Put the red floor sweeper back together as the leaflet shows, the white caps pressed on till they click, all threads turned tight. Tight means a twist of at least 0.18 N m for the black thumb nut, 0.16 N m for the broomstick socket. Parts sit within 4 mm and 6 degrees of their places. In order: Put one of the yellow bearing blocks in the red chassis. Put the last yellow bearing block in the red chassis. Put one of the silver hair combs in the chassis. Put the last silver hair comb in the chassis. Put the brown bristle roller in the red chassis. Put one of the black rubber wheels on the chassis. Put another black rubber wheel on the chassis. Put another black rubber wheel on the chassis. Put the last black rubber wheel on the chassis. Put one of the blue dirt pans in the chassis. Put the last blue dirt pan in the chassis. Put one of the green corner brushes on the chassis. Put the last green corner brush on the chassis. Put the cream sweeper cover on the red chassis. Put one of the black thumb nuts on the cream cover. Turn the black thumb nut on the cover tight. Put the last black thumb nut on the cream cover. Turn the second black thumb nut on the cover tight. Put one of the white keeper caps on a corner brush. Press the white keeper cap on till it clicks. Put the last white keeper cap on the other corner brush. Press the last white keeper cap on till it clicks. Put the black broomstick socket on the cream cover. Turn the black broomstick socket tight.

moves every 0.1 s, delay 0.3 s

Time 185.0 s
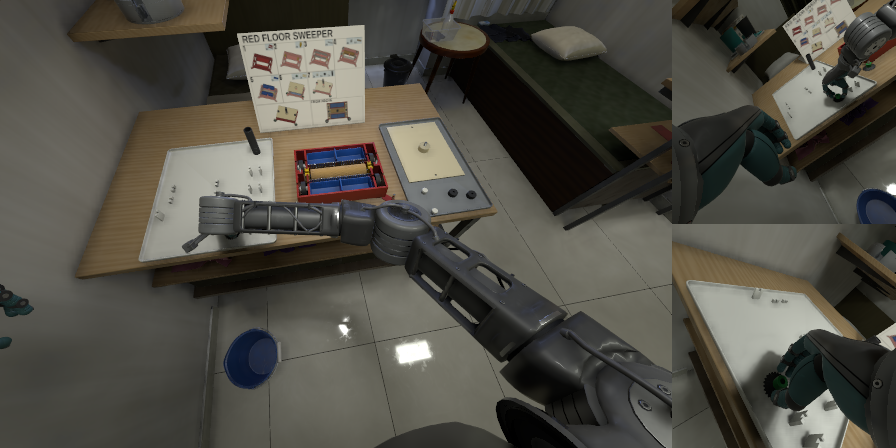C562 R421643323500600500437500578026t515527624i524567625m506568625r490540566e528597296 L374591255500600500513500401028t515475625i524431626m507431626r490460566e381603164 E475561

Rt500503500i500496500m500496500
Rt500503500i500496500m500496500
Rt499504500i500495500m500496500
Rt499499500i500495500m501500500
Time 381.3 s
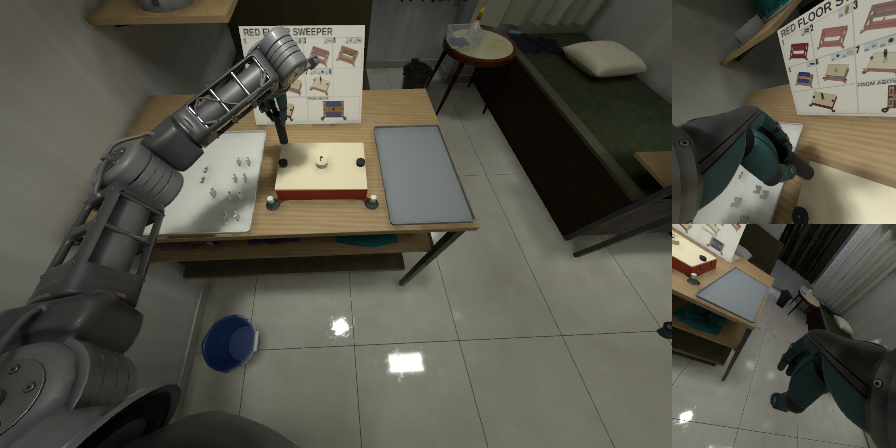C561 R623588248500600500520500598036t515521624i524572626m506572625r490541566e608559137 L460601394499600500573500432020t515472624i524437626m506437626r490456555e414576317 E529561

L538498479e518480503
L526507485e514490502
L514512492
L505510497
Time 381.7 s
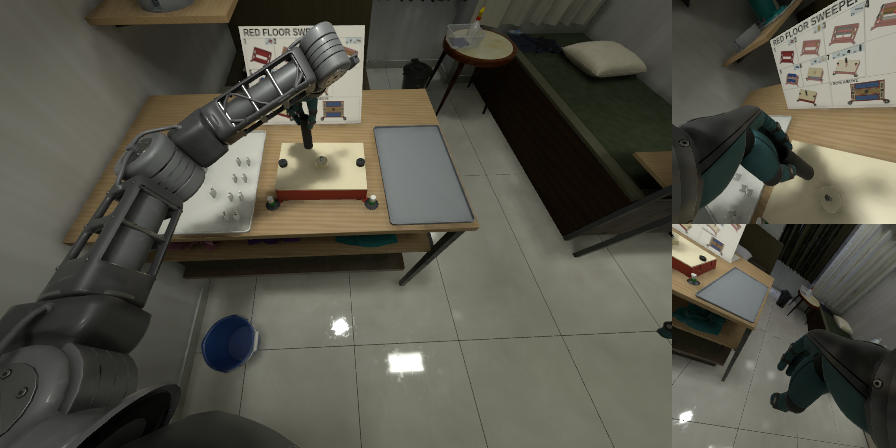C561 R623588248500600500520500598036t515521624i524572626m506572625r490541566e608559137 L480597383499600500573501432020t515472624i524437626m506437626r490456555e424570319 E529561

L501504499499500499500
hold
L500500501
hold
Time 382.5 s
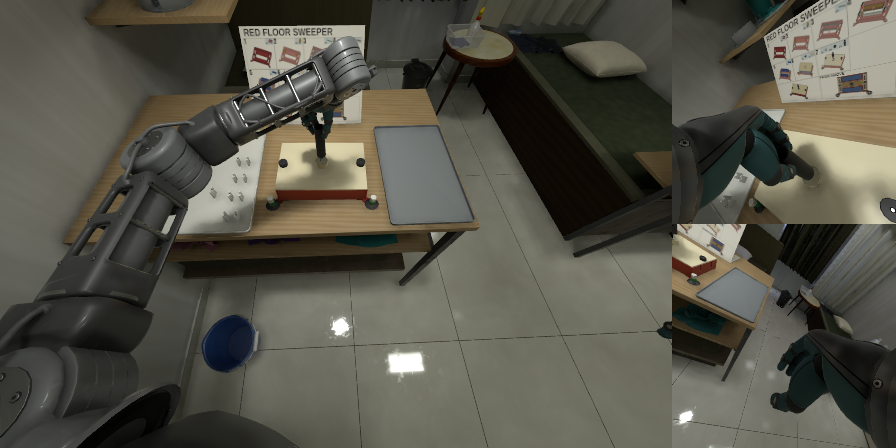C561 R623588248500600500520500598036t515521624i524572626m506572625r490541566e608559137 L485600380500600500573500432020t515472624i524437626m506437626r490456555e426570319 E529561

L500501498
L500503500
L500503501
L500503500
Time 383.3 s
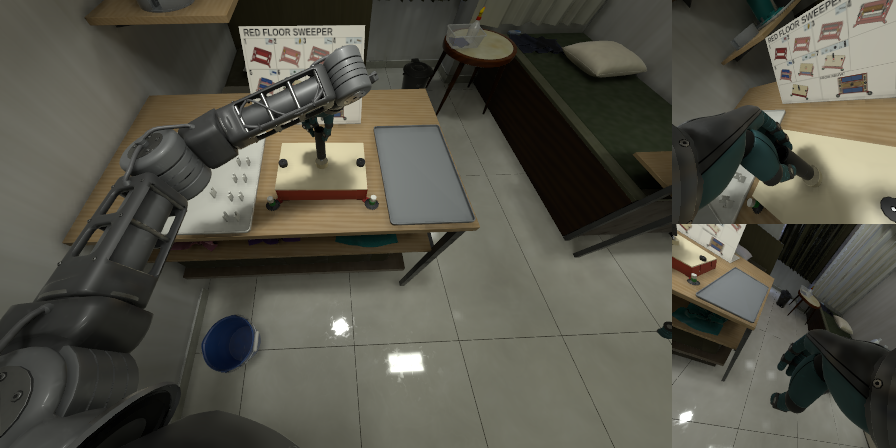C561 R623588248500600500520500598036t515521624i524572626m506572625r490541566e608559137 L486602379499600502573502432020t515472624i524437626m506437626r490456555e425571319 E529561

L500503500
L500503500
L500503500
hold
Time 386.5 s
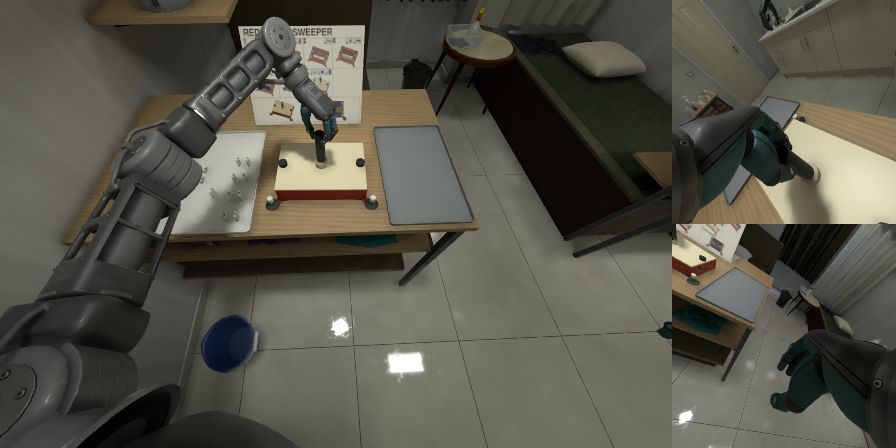C561 R623588248500600500520500598036t515521624i524572626m506572625r490541566e608559137 L486605379501600501412501547020t515472624i523438625m506438625r490456555e421572319 E529561

hold
hold
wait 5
Lt500490497i499505498m500505498
Lt500499500i500501500m500501500
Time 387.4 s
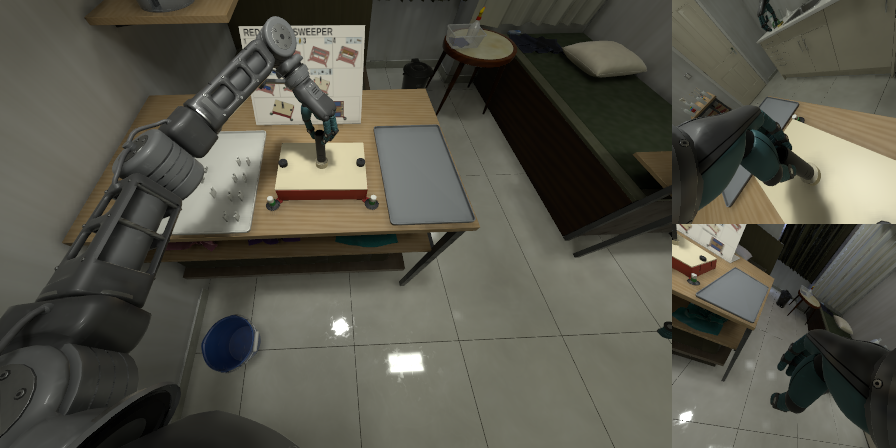C561 R623588248500600500520500598036t515521624i524572626m506572625r490541566e608559137 L486605379501600501412501547023t515474624i523436625m506437626r490456555e421572319 E529561

Lt500502500i500498500m500498500
L500500500t500504500i500496500m500496500
Lt500505500i500493500m500492500r500501502
Li500494500m500492500r500501505
Lt500501500m500496500r500501505
Lt500499500r500501505
L500500500500490501500r500501505
L499500500500469501500r500502504
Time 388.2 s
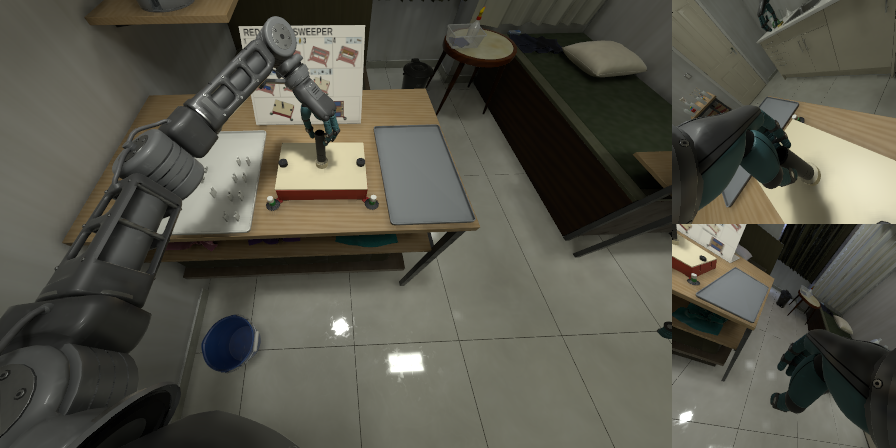C561 R623588248500600500520500598036t515521624i524572626m506572625r490541566e608559137 L486605379501600501412501547034t515479624i523430625m506429626r490457559e421572319 E529561

L498499499500453500500r500501503
L498499498500448499500r500501502
L500499499500449499500e459498487
L501499499500451499500
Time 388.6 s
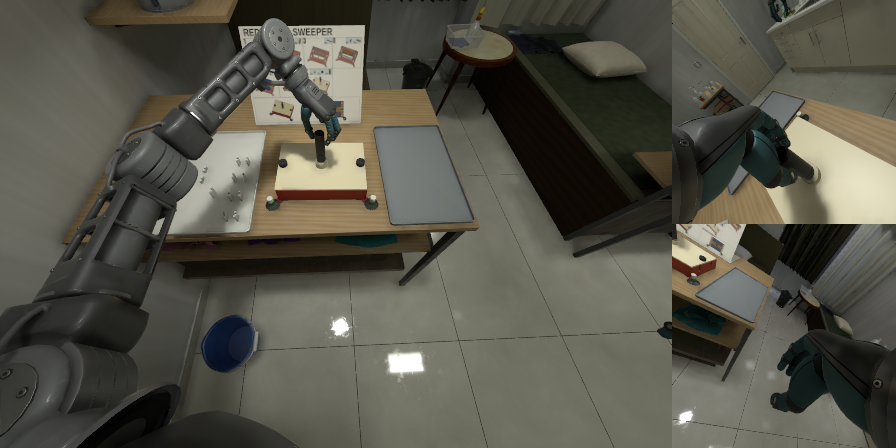C561 R623588248500600500520500598036t515521624i524572626m506572625r490541566e608559137 L486605380499600501402499521033t515478624i523429625m506429626r490459565e409574316 E529561

L501499499500452499500
L501500499500452499500
L501500500500451499500
L501500501500449499500
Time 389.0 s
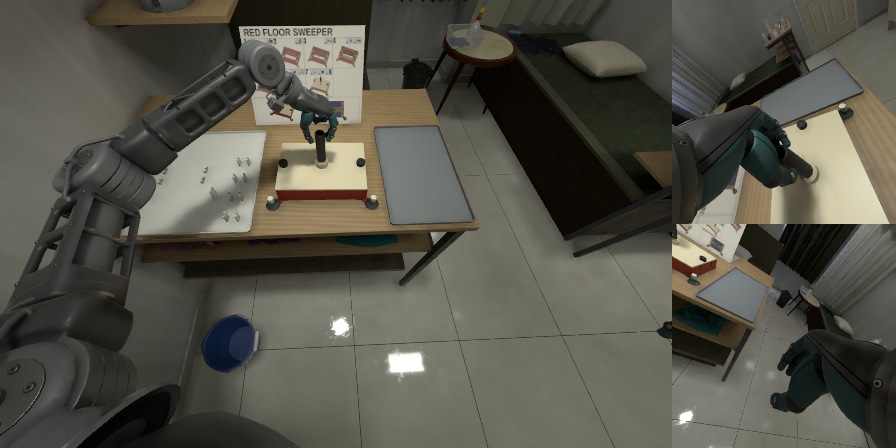C561 R623588248500600500520500598036t515521624i524572626m506572625r490541566e608559137 L486605379499600501412499452033t515477624i523429625m506429626r490460566e396573312 E529561

L501500501500446499500
L501500501500443500500
L500500501500441500500e543498514
L500500501500441500500t500495500i500505500m500505500
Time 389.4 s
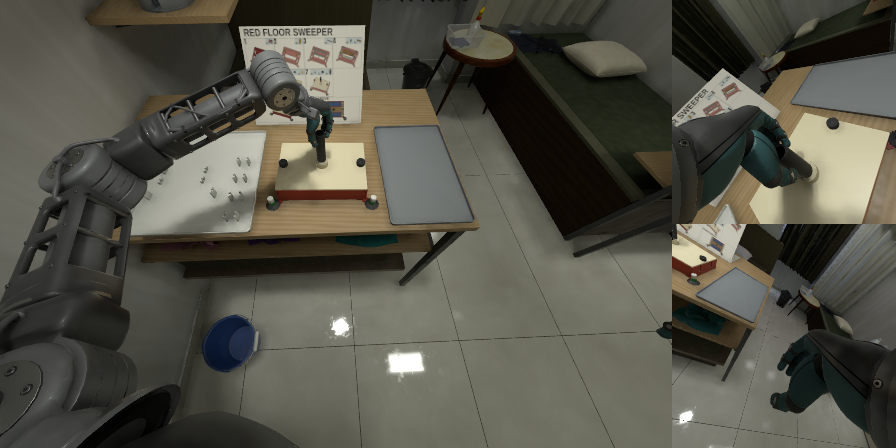C561 R623588248500600500520500598036t515521624i524572626m506572625r490541566e608559137 L486605379499600500465500406033t515477624i523429625m506429626r490460566e399573313 E529561

L500500501500442500500
L500500500499450501500t500495500i500505500m500505500
L500501499499471501500t500496500i500505500m500505500
L500501499499498501500t500501500i500501500m500501500e502497500
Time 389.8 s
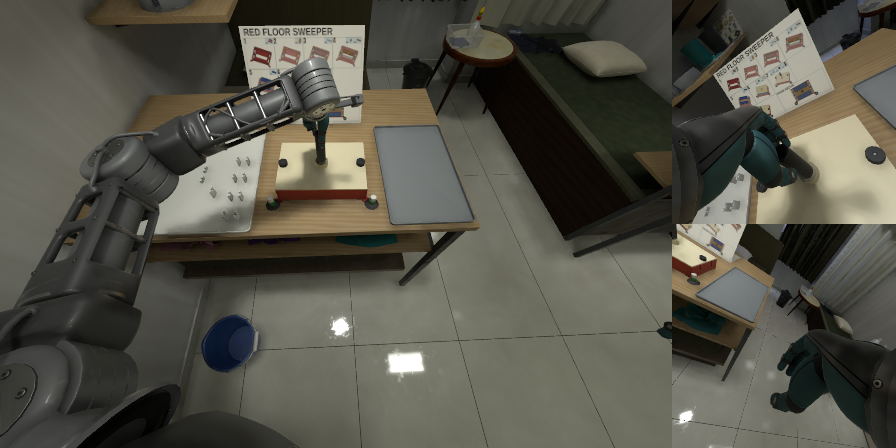C561 R623588248500600500520500598036t515521624i524572626m506572625r490541566e608559137 L486604380501600501554500416026t515474624i523433625m506433626r490460566e417573318 E529561

L499501499499528501500t501490497i499505498m500506497r500500499e474496498
L500501499499549500500t503477492i498511496m500511495r500500497
L500500498500557500500t503470488i498515495m500514494
L500500499500558500500t502469487i498516494m500514493r500500497
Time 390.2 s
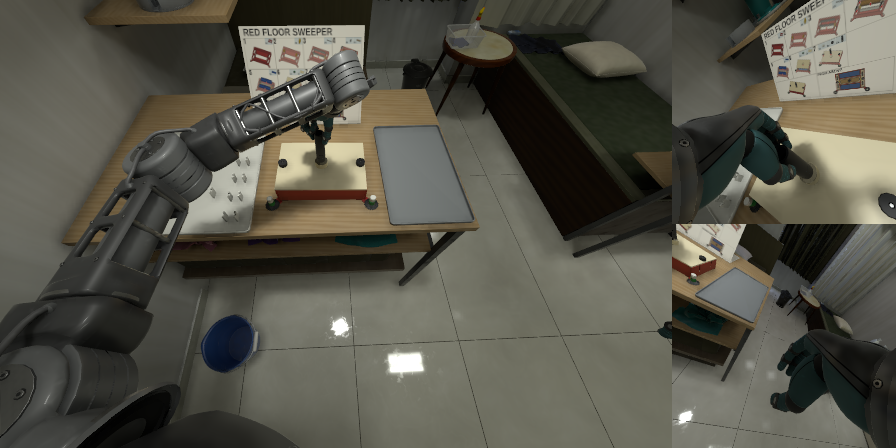C561 R623588248500600500520500598036t515521624i524572626m506572625r490541566e608558137 L486604379500600500568500426023t515473625i524434626m506435626r490460566e420572319 E529561

L501500499500558499500i498517494m499515493r500500497e458500487
L501499499500557499500t501471488i498516494r500500497
L500499498500553499500t502473489i498515495m500514494r500500497e475497490
L501499499500550499500t502475490i498514495m501513494r500499497
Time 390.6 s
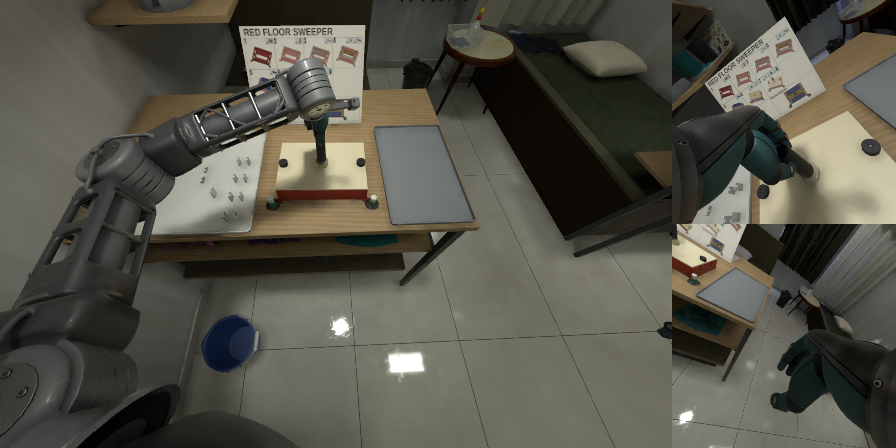C561 R623588248500600500520500598036t515521624i524572626m506572625r490541566e608559137 L486605380499600500484500401019t516470624i524436625m506436625r490460562e401573314 E529561

L501499499500548499500t502476491m500513495
L501499499500548500500t502477492i497513496m499512495r500499498
L501500499499548500500t502478492i497512496r500499498
L501500500499549500500t501479492
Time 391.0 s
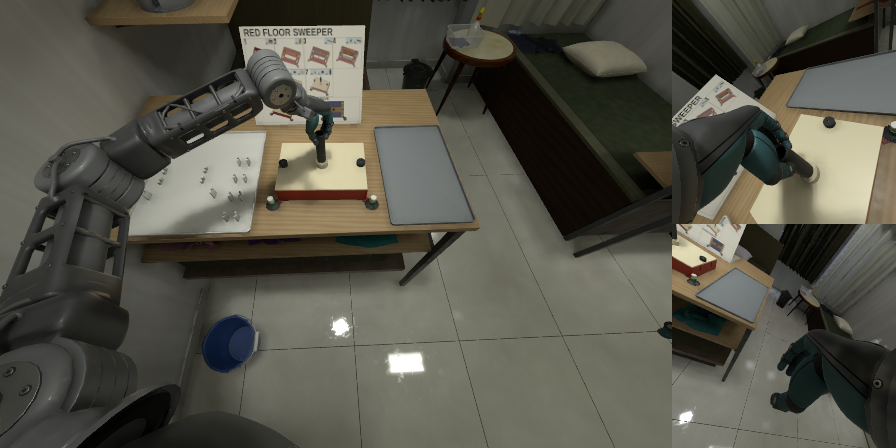C561 R623588248500600500520500598036t515521624i524572626m506572625r490541566e608559137 L485605380499600501428500430019t516469623i524436625m506436625r490459559e395573311 E529561

L501500500500551500500m501511495r500499499e539497514
L501500500500553500500
L500499500500550500500
L501499499500532500500t501477492
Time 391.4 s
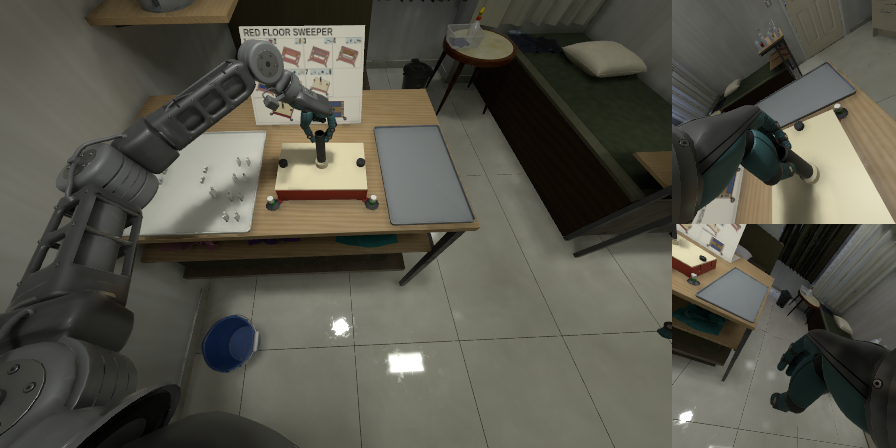C561 R623588248500600500520500598036t515521624i524572626m506572625r490541566e608559137 L486605380500600500400500492019t516470624i523435625m505436625r490458556e406574315 E529561

hold
hold
hold
L500499499t501483495i499508498m500507497
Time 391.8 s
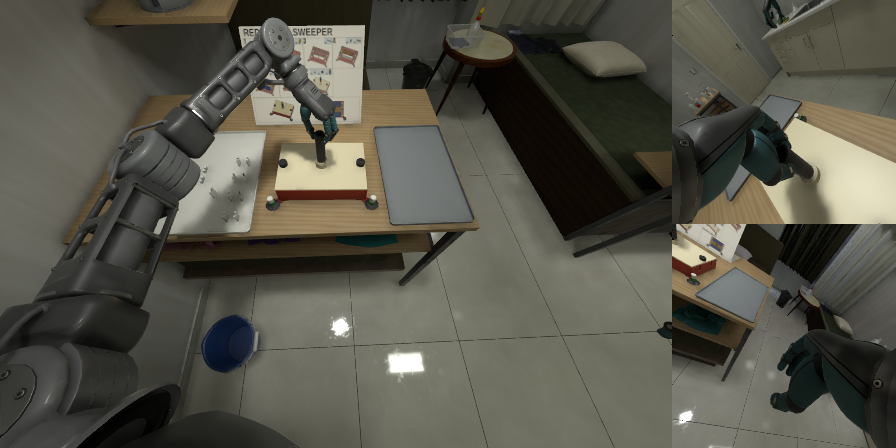C561 R623588248500600500520500598036t515521624i524572626m506572625r490541566e608559137 L486605379501600500412501547019t515471624i523436625m506437625r490457556e421571319 E529561

Lt500495499i500502500m500502500
Lt500501500i500499500m500499500
Lt500503500i500496500m500497500
Lt500504500i500495500m500495500
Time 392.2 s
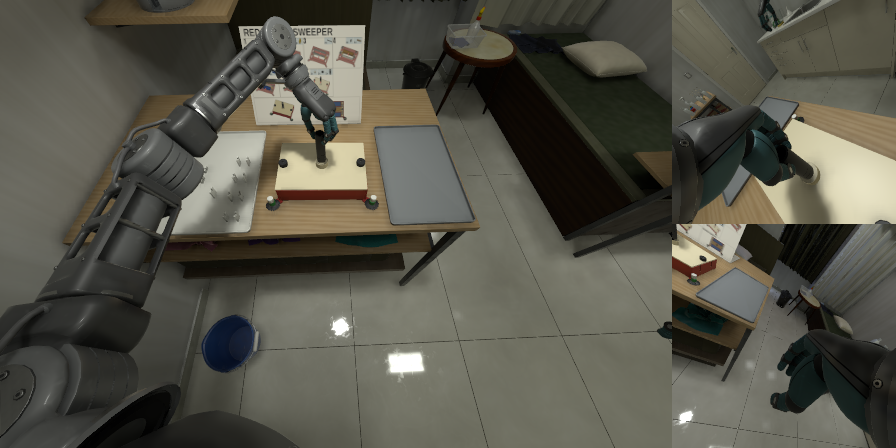C561 R623588248500600500520500598036t515521624i524572626m506572625r490541566e608559137 L486605379501600500412501547021t515472624i523436625m506436625r490457556e421571319 E529561

Li500497500m500496500
Lm500497500
Lt500501500i500499500m500498500r500502505
L500501500500495500500r500501505
L500501500500476500500i500498500r500501505
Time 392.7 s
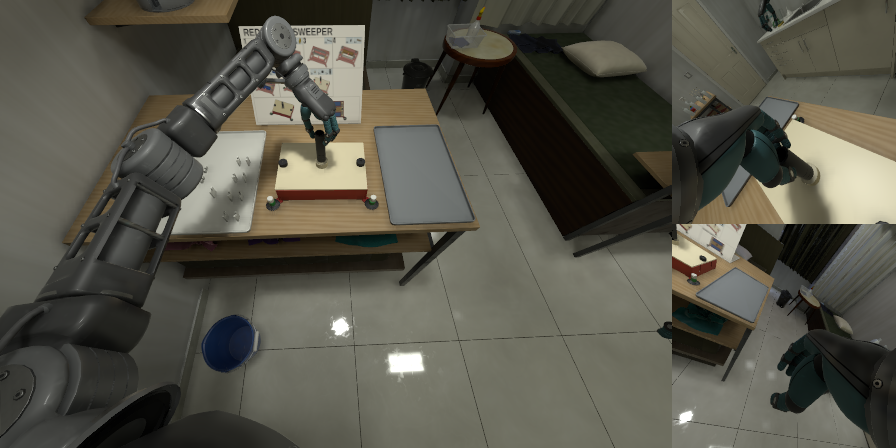C561 R623588248500600500520500598036t515521624i524572626m506572625r490541566e608559137 L486604379501600500412500547030t515476624i523431625m506431625r490457556e421571319 E529561

L499501500500457500500r500501505
L498500499500449500500r500501505e445503486
L500499499500449500500
L501499499500450499500
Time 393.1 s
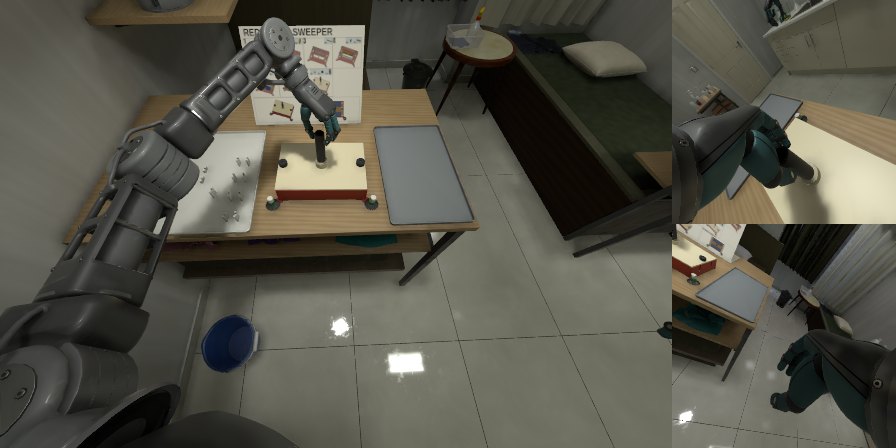C561 R623588248500600500520500598036t515521624i524572626m506572625r490541566e608559137 L486605379500600500404500527032t515477624i523430625m506430625r490459562e410574317 E529561

L501500499500451499500
L500501499500452499500
L501500499500452499500
L501499500500452499500
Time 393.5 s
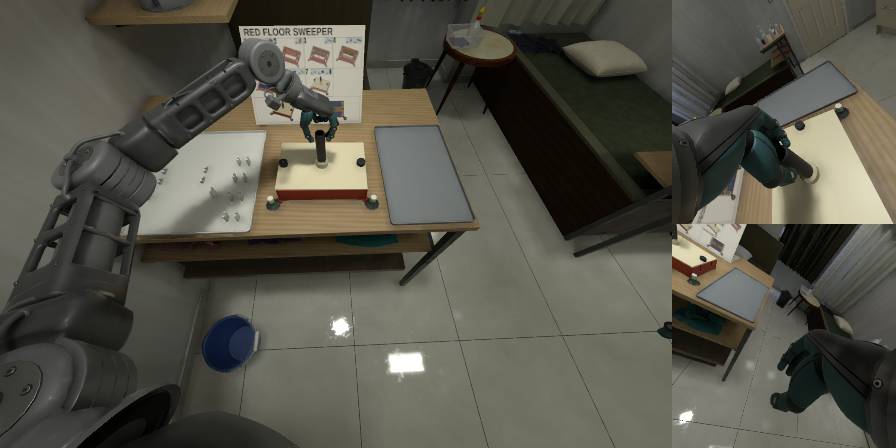C561 R623588248500600500520500598036t515521624i524572626m506572625r490541566e608559137 L486605379499600500414499448032t515477624i523429625m506430625r490460566e396572312 E529561

L501500500500449500500
L501500501500445500500
L501500501500442500500
L500499502500441500500t500496500i500503500m500504500
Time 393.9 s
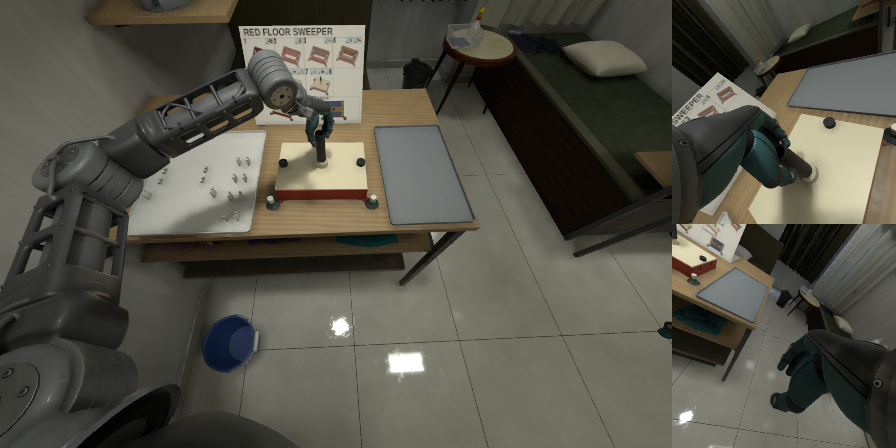C561 R623588248500600500520500598036t515521624i524572626m506572625r490541566e608559137 L486605379499600500467500406032t515477624i523429625m506430625r490460566e398571313 E529561

L500500501500441500500i500509500e551499511
L500500501500444501500t500496500i500504500m500505500
L500500500500463501500t500496500i500504500m500505500
L500501499499487501500t501500500i500501500m500499500
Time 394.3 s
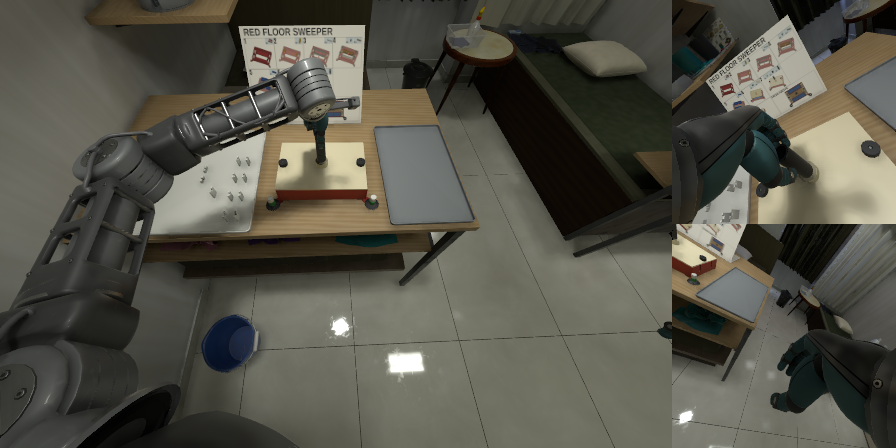C561 R623588248500600500520500598036t515521624i524572626m506572625r490541566e608559137 L486604379500600500538500407028t515475624i523431625m506432625r490460566e415572318 E529561

L499501499499517500500t502489497i499507498m500505497r500500499
L500501499499542500500t503476492i498512496m499511495r500500497e462499496
L500501499500555500500t504467486i498518493m499516493
L500500499500558500500t503469487i498517494r500500497
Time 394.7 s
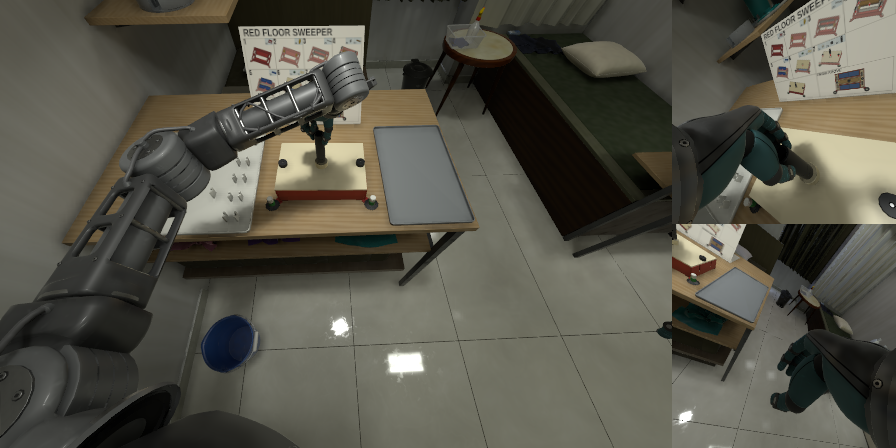C561 R623588248500600500520500598036t515521624i524572626m506572625r490541566e608559137 L486605379500600500566500425023t515472624i524435625m506434625r490460566e422572319 E529561

L500500498500558500500t502469487i498518494r500500497e455499487
L501500498500558499500i497518494r500500497
L501500499500555499500t501471488i497517494m500514494r500500497
L501500499500551499500t501474490m500513495r500499497
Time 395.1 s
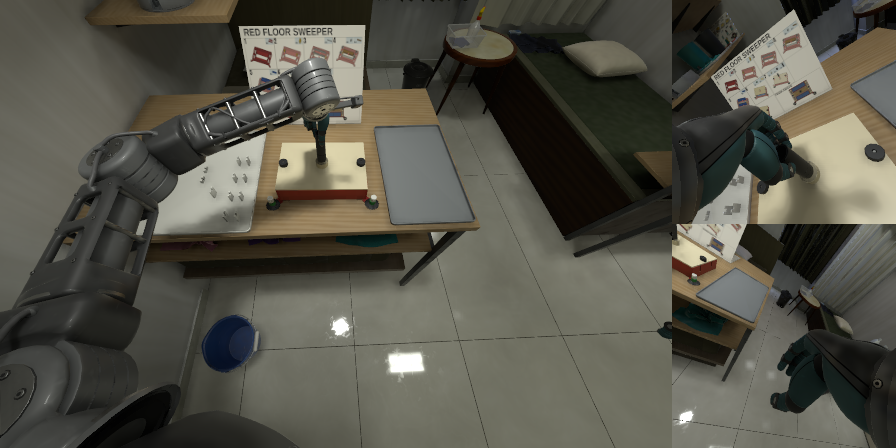C561 R623588248500600500520500598036t515521624i524572626m506572625r490541566e608558137 L486605380499600500503500400019t516470623i524436625m505436624r490460562e403572315 E529561

L501500499500549499500t501475491i497516495
L500500499499548499500t501477491i498515495m501512495r500499498
L500500499499548500500t501478492r500499498
L501500500500549500500i498514496m500511496
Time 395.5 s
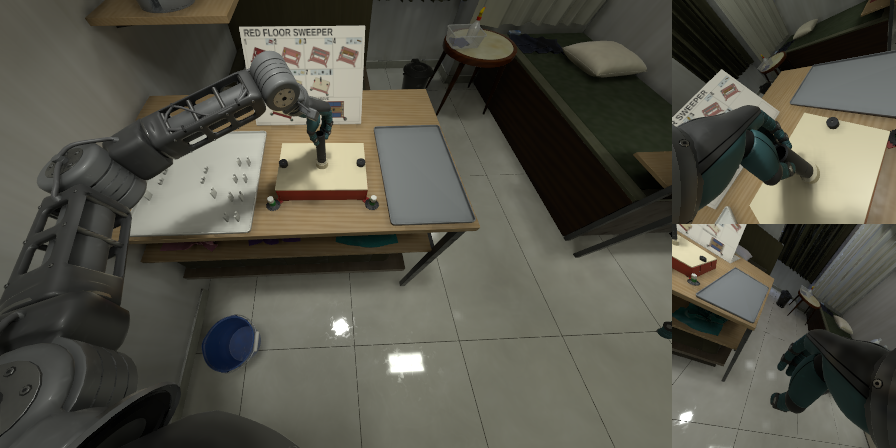C561 R623588248500600500520500598036t515521624i524572626m506572625r490541566e608559137 L486605380499600501427500432019t515470624i524435625m505436625r490459558e395573311 E529561

L501500499500550500500t501479493i498513496r500499499e533499512
L500500500499552500500t501479493i498512496m500510496
L500500500500553501500t501481494i498511497m500509497
L501500499500540500500t501491498i499505499m500504499
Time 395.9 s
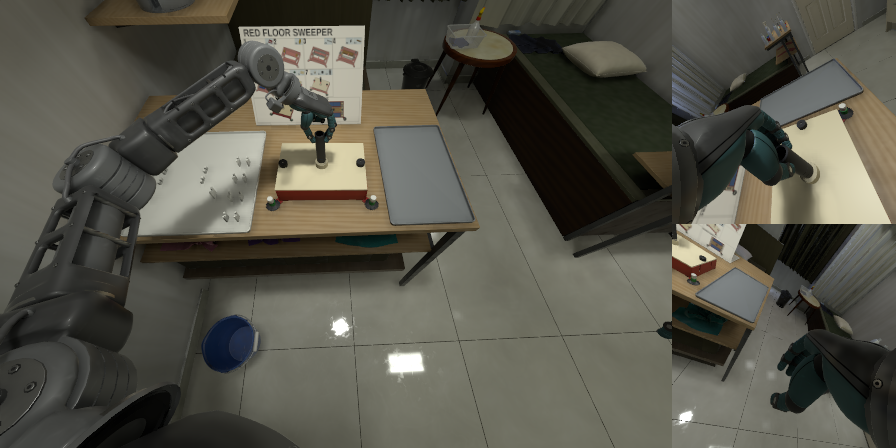C561 R623588248500600500520500598036t515521624i524572626m506572625r490541566e608559137 L486605380500600501401500485019t515470624i524436625m506436625r490458556e404574315 E529561

L500500499500519500500t501500500i500499500m499500500
Lt500501500i500497500m500497500
Lt500503500i500495500m500495500
Lt500505500i500494500m501494500r500501503
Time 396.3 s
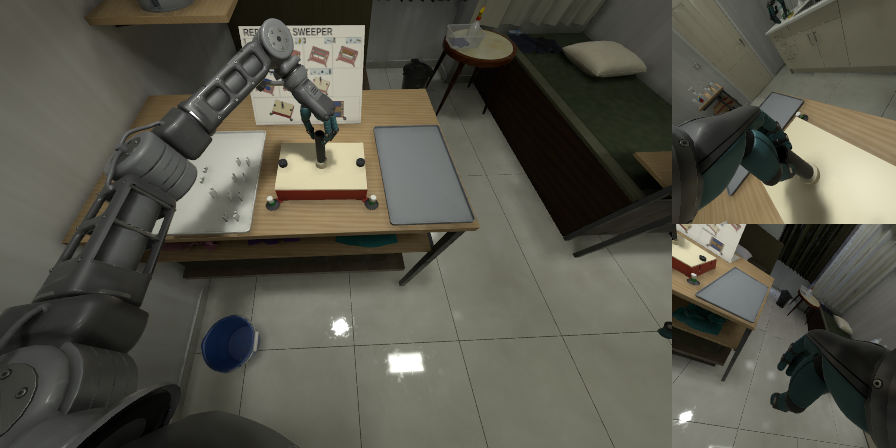C561 R623588248500600500520500598036t515521624i524572626m506572625r490541566e608559137 L486605379501600500411501546021t515472624i524436625m506436625r490457556e421572319 E529561

Lt500505500i500496500r500501505
Lt500502500r500501505
L500500500500499500500r500501506
L500500500500484500500r500501505
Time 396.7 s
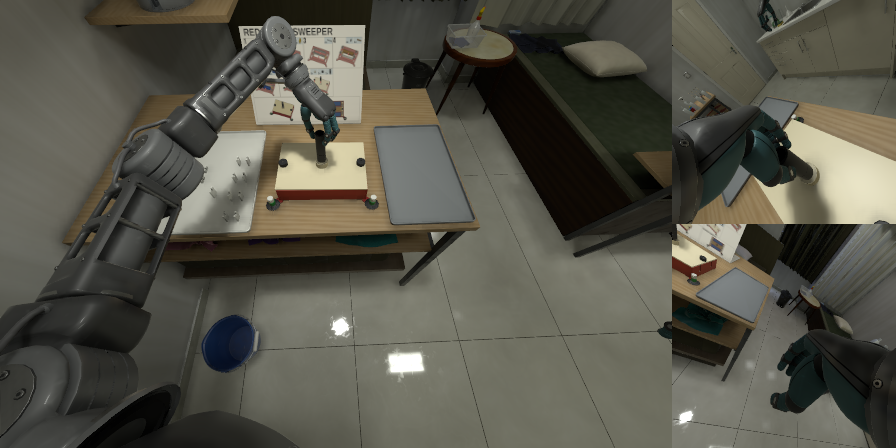C561 R623588248500600500520500598036t515521624i524572626m506572625r490541566e608559137 L486605379500600500412500547031t515476624i524430625m506430625r490458558e421572319 E529561

L500501500500464500500
L498501499500451500500e444506487
L499499499500448499500r500500501
L501499499500449499500
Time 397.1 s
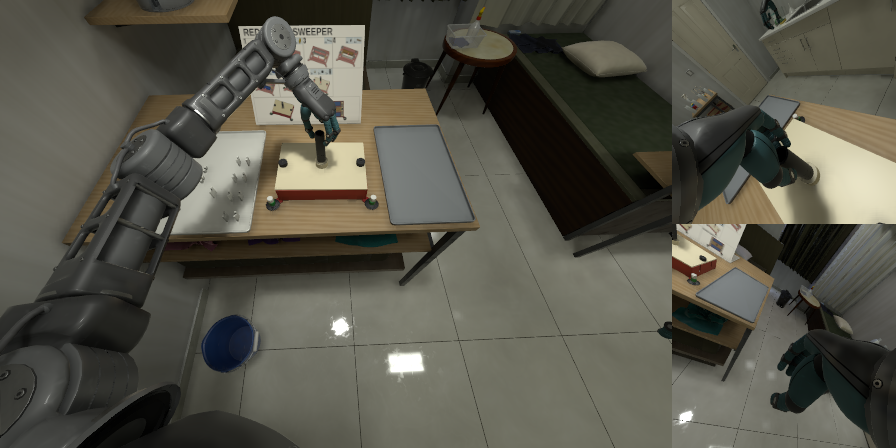C561 R623588248500600500520500598036t515521624i524572626m506572625r490541566e608559137 L486605379500600500406500533033t515477624i524429625m506429625r490460565e413574317 E529561

L502500499500451499500
L501500499500452499500
L501499499500452499500
L501499500500452499500
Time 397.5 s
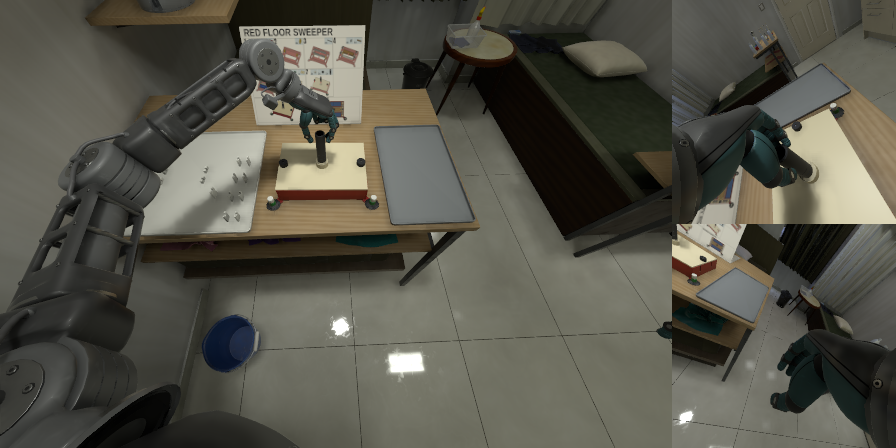C561 R623588248500600500520500598036t515521624i524572626m506572625r490541566e608559137 L486605379499600500407499462033t515477624i524429625m506429625r490460566e397573312 E529561

L501500500500450500500
L501500501500446500500
L501500501500443500500
L500500502500442500500e542498513
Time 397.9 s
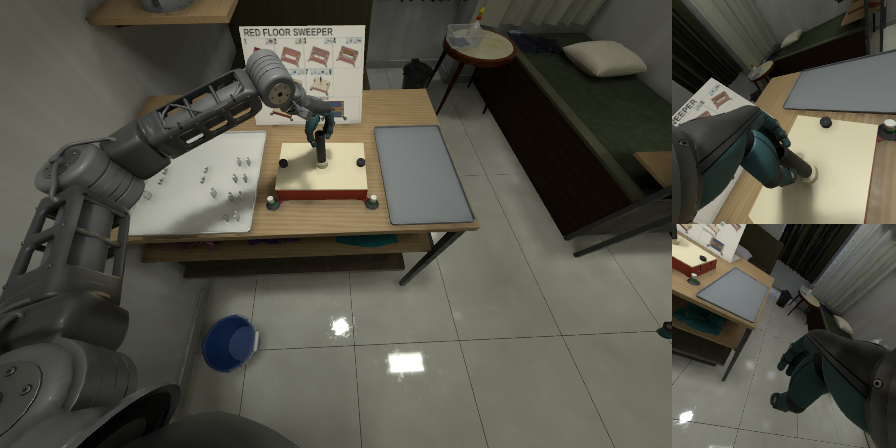C561 R623588248500600500520500598036t515521624i524572626m506572625r490541566e608559137 L486605379499600500452500412033t515477624i524429625m506429625r490460566e397572312 E529561

L500500501500442500500t500495500i500505500m500505500
L500500501500441501500
L500501500499454501500t500495500i500505500m500505500
L501500499499476501500t500496500i500505500m500505500
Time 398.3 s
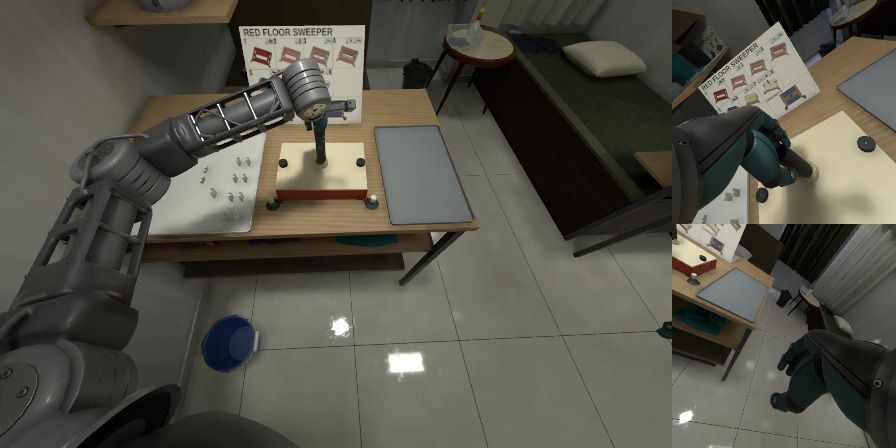C561 R623588248500600500520500598036t515521624i524572626m506572625r490541566e608559137 L486605380501600500539500408031t515476624i524430625m506430625r490460566e413572318 E529561

L499500499500505501500t501495499i500503499m500502499
L499500499500533500500t502483494i499509497m500508496r500500498e468498497
L499501499499551500500t503471489i498515495m499514494r500500497
L500500499499557500500t503470488i497516495m499514494
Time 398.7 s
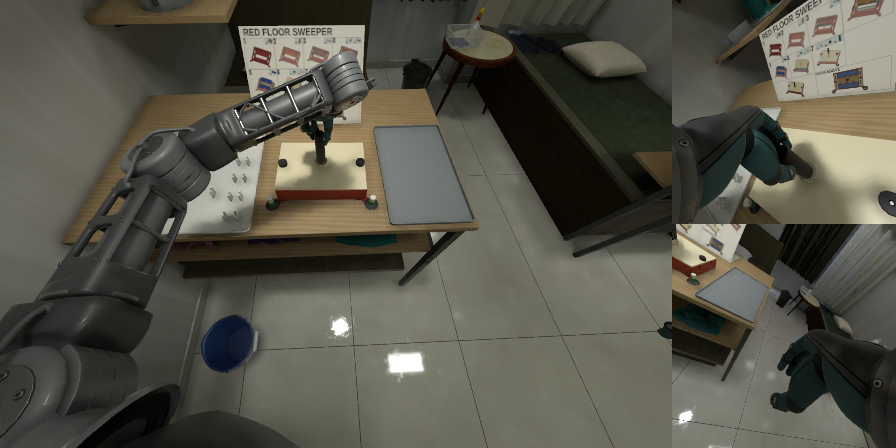C561 R623588248500600500520500598036t515521624i524572626m506572625r490541566e608559137 L486605379500600500573500431023t514472625i524435626m506434626r490460566e423572319 E529561

L500500499500558500500t502470487i497517494m499514494r500500497e451498487
L500499499500559499500m500513494r500500497
L500499499500557499500t501472489i498516494m501513495r500500497
L501499499500553499500t501474490m501512495r500500497e480498492
